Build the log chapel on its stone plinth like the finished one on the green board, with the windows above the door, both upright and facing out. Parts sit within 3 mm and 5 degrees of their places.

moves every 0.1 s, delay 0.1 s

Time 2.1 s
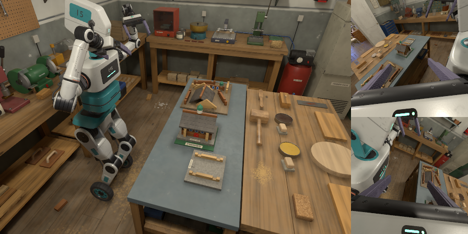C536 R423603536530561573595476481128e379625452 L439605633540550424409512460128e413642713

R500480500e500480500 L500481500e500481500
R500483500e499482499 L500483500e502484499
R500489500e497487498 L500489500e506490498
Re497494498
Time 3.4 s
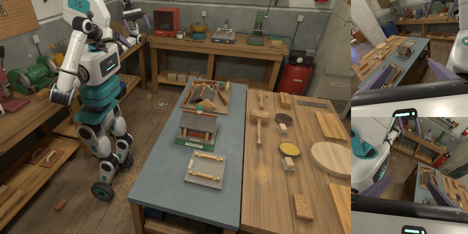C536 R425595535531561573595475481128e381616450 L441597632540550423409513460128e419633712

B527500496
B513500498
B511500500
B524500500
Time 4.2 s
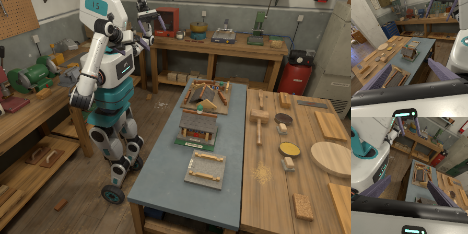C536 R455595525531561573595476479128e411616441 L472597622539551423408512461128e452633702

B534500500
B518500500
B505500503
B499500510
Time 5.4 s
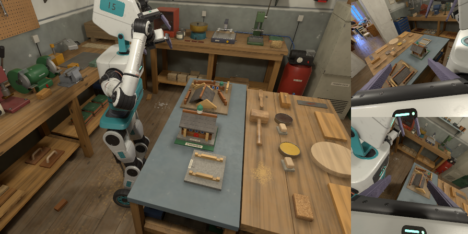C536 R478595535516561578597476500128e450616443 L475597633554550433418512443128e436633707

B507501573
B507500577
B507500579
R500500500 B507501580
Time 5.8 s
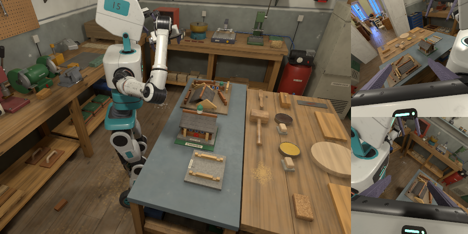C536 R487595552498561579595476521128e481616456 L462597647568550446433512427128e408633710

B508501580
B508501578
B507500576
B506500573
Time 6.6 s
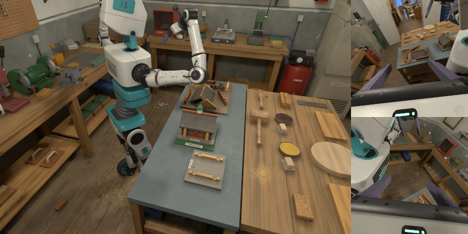C536 R493595591462561570575476561128e531616502 L429597665585550482473512404128e352633697

B504500543
B503500535
B502500526
B502500518
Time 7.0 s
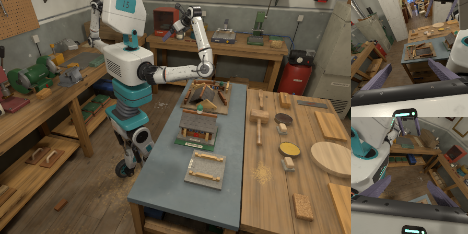C536 R492595602453561564566476571128e541616520 L418597667586550494486512402128e337633688

R501500498 L501500499 B501500509
hold
L501500500
hold
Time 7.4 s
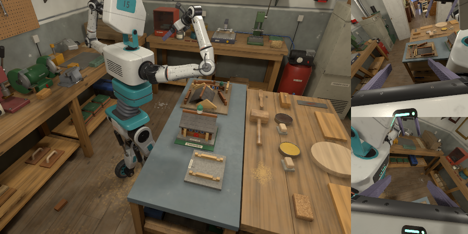C536 R491595605451561563564476573128e543616524 L415597667586550497490512401128e334633685

hold
hold
hold
R502502502500502500500
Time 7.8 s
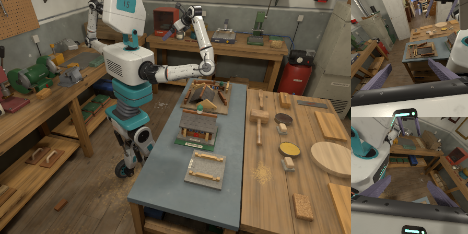C536 R491595605451561563564476573128e543616524 L415597667586550497489512401128e334633685

R505505505500504500500
R509509509499508501500
R513512513499513501500
R516516516499516501500
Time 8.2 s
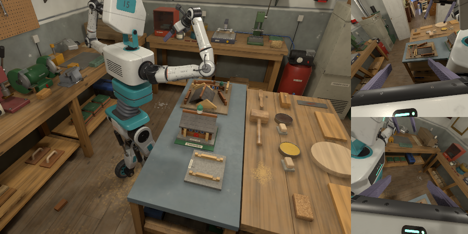C536 R494598608457561567571477567128e543617522 L415597667586550497489512401128e334633685

R519518518498518501500
R520519519498518501500
R520519520499518501500
R520519519499519502500
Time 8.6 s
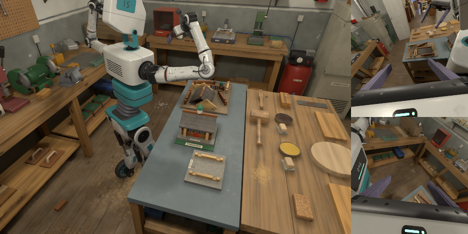C536 R504607617477562575588480543128e542618519 L415597667586550497489512401128e334633685

R520518518499519502500
R520518518499519501500
R520519518499519501492
R520519518499518502500
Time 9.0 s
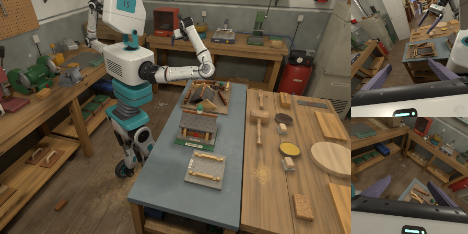C536 R511614624496563577596482520128e542618519 L415597667586550497489512401128e334633685

R520519517499518502481
R520519517499519502500e502494512
R519519517500519501469
R519519516500519501500
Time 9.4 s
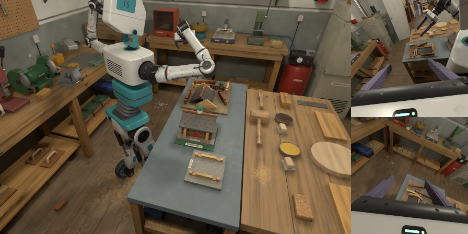C536 R520623632515564575599486492100e543616524 L415597667586550497489512401128e334633685

R520519516500519502489
R520519516500519502500
R519519516500518502488
R519518516500518502500
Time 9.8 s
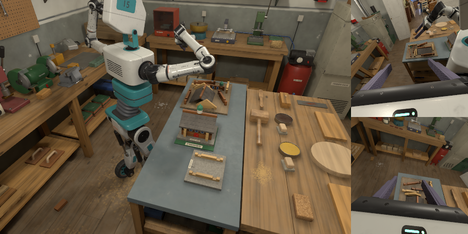C536 R529631639534565568593488464076e544615534 L415597667586550497489512401128e334633685

R519519515500519502489
R519519515501519502500
R519519515501519502489
R518519514500519501500
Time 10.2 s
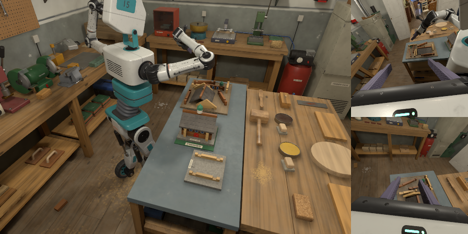C536 R537640646550566556579492439054e544614547 L415597667586550497489512401128e334633685

R518519514500518501488e494499531
R518519515501518502500e493499529
R518518514502518502492e493504529
R517518514502518501500e491506532
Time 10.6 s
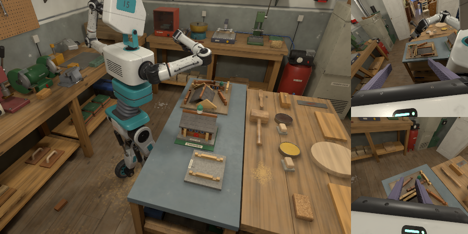C536 R545648653562568540559494419032e542614560 L415597667586550497489512401128e334633685

R517519514501519501500
R517520515501519501500
R516522514502518501500
R516527514502518501500
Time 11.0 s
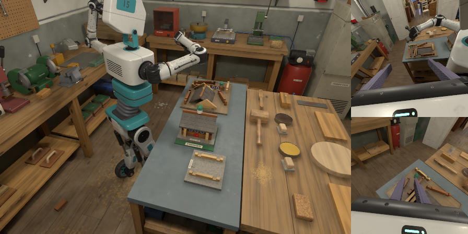C536 R553657660570568522533496406032e537618575 L415597667586550497489512401128e334633685

R516534514502518501500
R514542513502516501500
R512548511501513500500
R509549508501509500500
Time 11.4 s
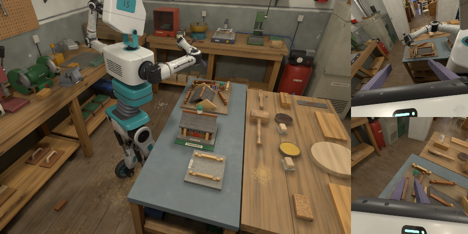C536 R560673665572569505507499400032e530625588 L415597667586550497490512401128e334633685

R505548505501505500500
R503541502501503500500
R501532502
R500521501
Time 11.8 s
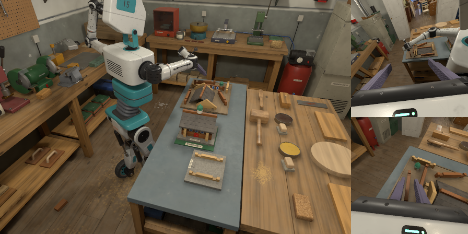C536 R562692667572569499499500400032e525636594 L415597667586550497489512401128e334633685

R500513500
R500506500
hold
hold
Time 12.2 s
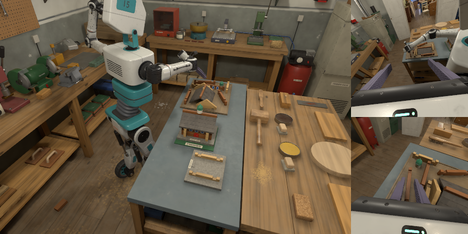C536 R562697667572569499499500400032e525640594 L415597667586550497489512401128e334633685

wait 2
R502503500
R504508500
R506515500
R506520500
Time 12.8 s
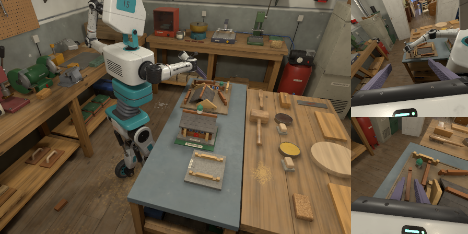C536 R563700667572569499499500400032e525641594 L415597667586550497489512401128e334633685

R504521500
R501518501
R499513501
R500508500
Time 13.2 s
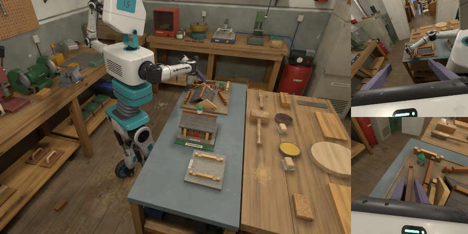C536 R564708667572569499499500400032e523645595 L415597667586550497489512401128e334633685

hold
hold
R500500500500501500468
hold
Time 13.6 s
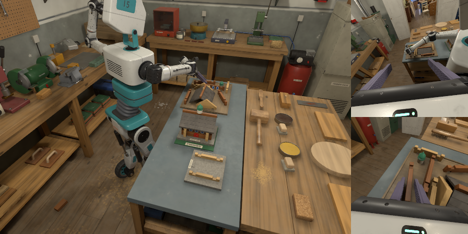C536 R564710667572569499499500400032e523646595 L415597667586550497489512401128e334633685

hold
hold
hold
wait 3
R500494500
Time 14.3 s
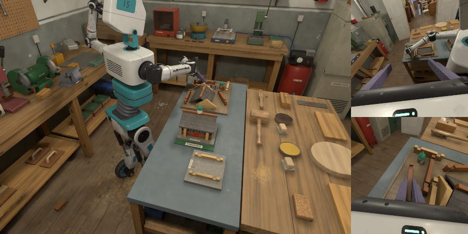C536 R564710667572569499498500400015e523646595 L415597667586550497489512401128e334633685

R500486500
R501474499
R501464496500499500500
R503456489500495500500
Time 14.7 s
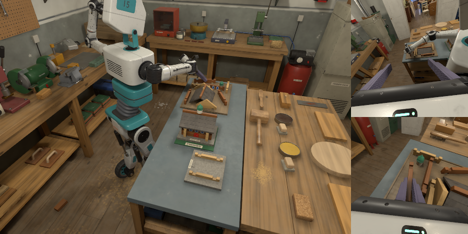C536 R565703667572569499498500400016e524643594 L415597667586550497489512401128e334633685

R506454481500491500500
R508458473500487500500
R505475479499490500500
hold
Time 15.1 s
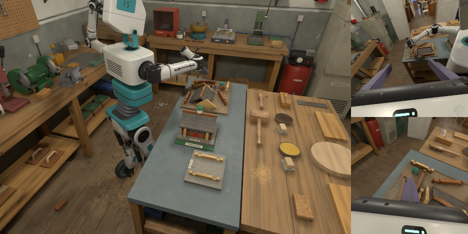C536 R567684659572569509512501401000e535632581 L415597667586550497489512401128e334633686

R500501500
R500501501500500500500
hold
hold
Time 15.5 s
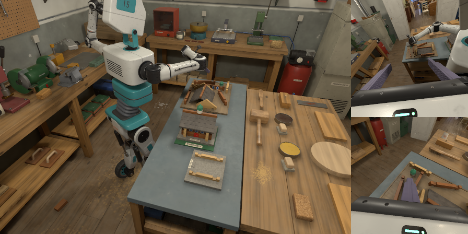C536 R567682658572569511515500401000e537631577 L415597667586550497489512401128e334633686

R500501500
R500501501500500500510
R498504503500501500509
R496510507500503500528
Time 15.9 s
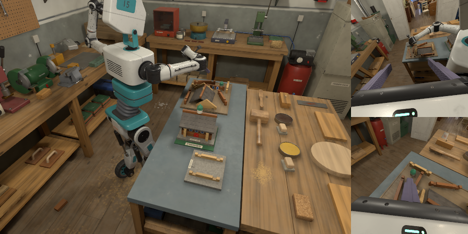C536 R567682657572569511515500401000e537631577 L415597667586550497489512401128e334633685

R493519513500505500500
R491524517500506500532
R490525517500506500500
R491521515500505500500
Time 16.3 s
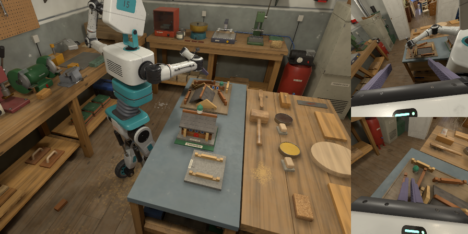C536 R564690663572569506508500400009e532635586 L415597667586550497489512401128e334633685

R494515510500504500500
R497509506
R499504503
hold
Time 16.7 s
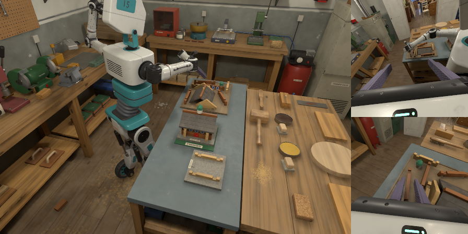C536 R562697667572569501502500400032e526640593 L415597667586550497489512401128e334633685

hold
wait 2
R502503500
R504508500
R507515500
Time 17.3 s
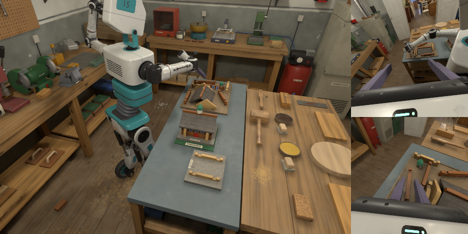C536 R562698668572569502502500400032e526640593 L415597667586550497489512401128e334633685

R507520501
R504521500500501500500
R501519500
R500514500
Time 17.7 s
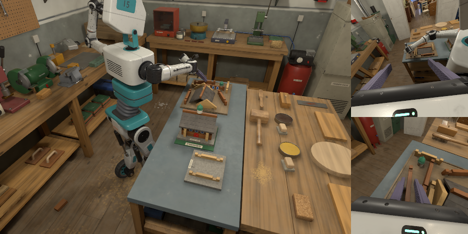C536 R564705668572569501502500400032e524644594 L415597667586550497489512401128e334633685

R500508500
R500504500
hold
hold
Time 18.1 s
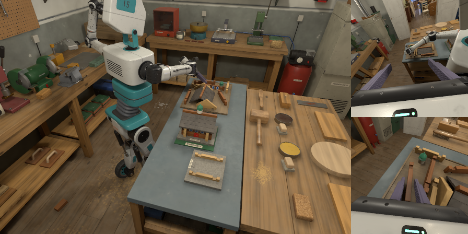C536 R565710668572569501501500400032e524646594 L415597667586550497489512401128e334633685

R499500500500500501468
hold
hold
hold
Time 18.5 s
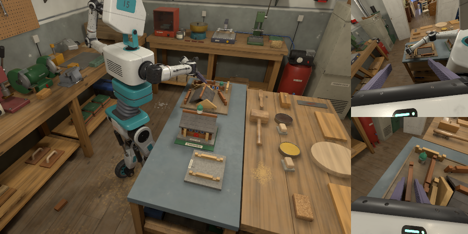C536 R564710668572570501501500400032e524646594 L415597667586550497489512401128e334633685

hold
hold
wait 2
R500494500
R500487500
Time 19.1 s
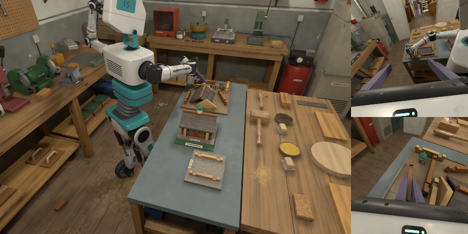C536 R564710668572570501501500400015e524646594 L415597667586550497489512401128e334633685

R500475499
R501464496500498500500
R503456489500495500500
R505454482500492500500
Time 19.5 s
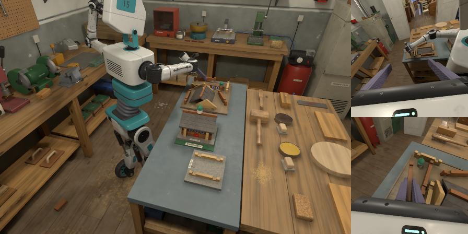C536 R564699667572570502503500400015e527641592 L415597667586550497489512401128e334633685

R508458473500487500500
R509464466500484500500
R510471462499483500500
R510477461499482500500
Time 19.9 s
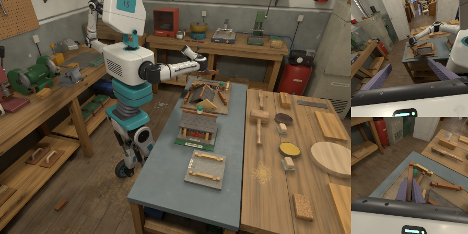C536 R568679654570569518525501403015e542629566 L415597667586550497489512401128e334633686

R509480461500481501500
R509481460500481501500
R509480461499482500500
R508480461499482500500e493495433
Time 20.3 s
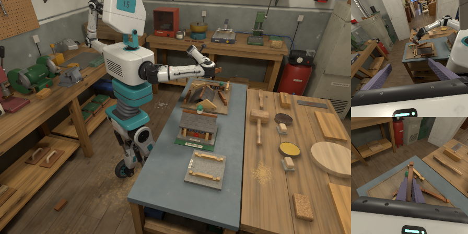C536 R571671639563570535548501412015e546627542 L415597667586550497489512401128e334633686

R508481461500481500500
R508481460500481500500
R508480460500481500500
R507480461500481500500
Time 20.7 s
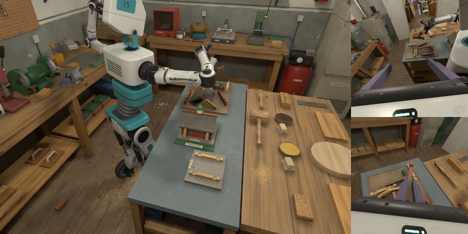C536 R575663621551569551571500429015e541627513 L415597667586550497489512401128e334633685

R507481462500482500500
R507483464500483500500
R506486470499486500500
R504489477499489499500
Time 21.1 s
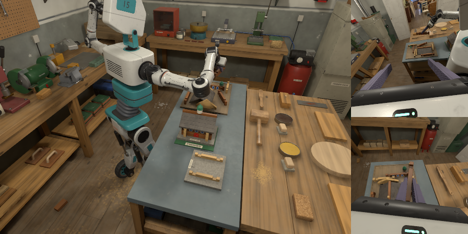C536 R578654604535569563587501451015e531630494 L415597667586550497489512401128e334633685

R502493485500492499500
R501495491500495500500
R501498495
hold
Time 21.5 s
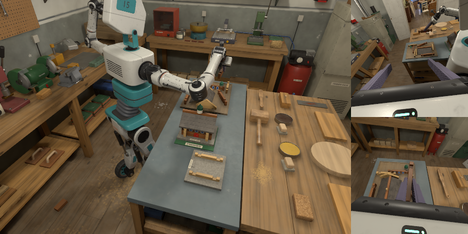C536 R579650597527569567593500463015e528631490 L415597667586550497489512401128e334633685

hold
hold
B500500497
B500500489
B500500477
